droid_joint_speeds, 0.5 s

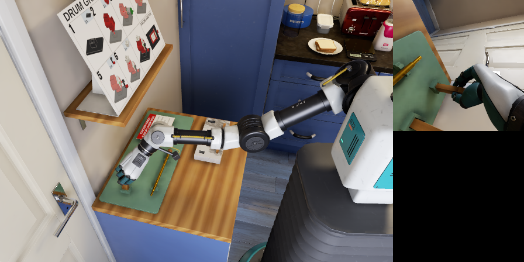R joints 50 -3 45 32 -53 -100, 726 -122 88, 63 -13 -76, 21 98 0, 9, tips 16 33 124, 23 57 125, 7 57 125, -10 40 63, -21 39 57. Torso joints 446. Base. Camera 442 540 979, 2 -71 -70, -100 -3 0

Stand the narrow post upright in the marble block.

[-0.20, 0.05, 0.51, 0.02, -0.23, 0.13, 1.00, 0.000, 0.003, -0.001, 0.000, 0.000, 0.000, 0.000, 0.000, 0.000, 0.000, 0.001, -0.008, -0.001, 0.001, -0.005, 0.000, 0.000, 0.000, 0.000]
